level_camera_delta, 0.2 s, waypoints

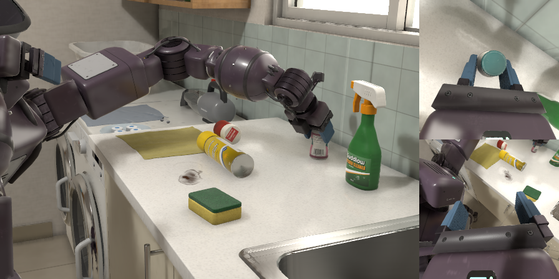R -291 142 849, 33 40 85, 94 -14 -30, 94. L 275 351 1278, 48 74 48, 70 0 -71, 45. Camera 1330, 0 28 96, 100 -1 0

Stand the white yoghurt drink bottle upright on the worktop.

R500500500 L500500501500500500540
